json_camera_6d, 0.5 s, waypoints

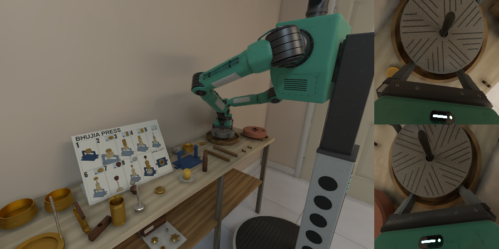R 303 30 1513, -10 99 -6, -96 -8 27, 110. L 258 77 1359, 7 83 55, 97 8 -25, 110. Base. Camera 550, 0 -95 -30
{"right": {"position": [0.303, 0.030, 1.513], "rotation": [-0.259, -0.086, -0.962, -0.961, -0.080, 0.266], "gripper": 0.110}, "left": {"position": [0.258, 0.077, 1.359], "rotation": [0.251, -0.554, 0.794, 0.965, 0.080, -0.249], "gripper": 0.110}, "base": [0.000, 0.000, 0.000]}

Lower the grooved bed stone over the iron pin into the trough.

{"right": {"position": [0.300, 0.035, 1.506], "rotation": [-0.239, -0.116, -0.964, -0.965, -0.079, 0.249], "gripper": 0.110}, "left": {"position": [0.260, 0.076, 1.367], "rotation": [0.243, -0.573, 0.783, 0.967, 0.082, -0.240], "gripper": 0.110}, "base": [0.000, 0.000, 0.000]}
